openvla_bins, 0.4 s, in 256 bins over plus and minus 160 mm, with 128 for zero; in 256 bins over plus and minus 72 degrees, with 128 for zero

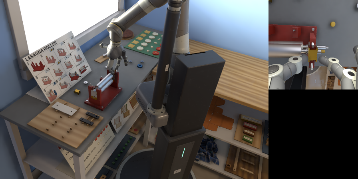R -121 -125 1540, -9 75 66, 46 -56 70, 23, tips 0 -24 174, 30 99 175, 0 23 177, -30 95 176. Base. Camera 1870, 8 -78 -62

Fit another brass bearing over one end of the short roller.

130 126 125 128 128 128 46 128 127 129 128 128 128 128 128 128 128 128 128 128 128 128
